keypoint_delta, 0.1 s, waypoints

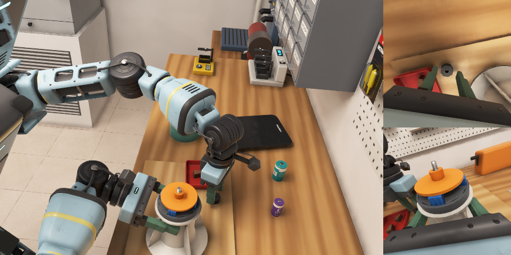R 3 628 490, 95 26 -19, -20 1 -98, 79. L 100 691 611, 0 100 0, -47 1 -88, 45. Base. Camera 729, 3 61 79, 100 -5 0

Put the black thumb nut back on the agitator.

R500500500498501492502499509 L500514501500500498500500498 B500500500
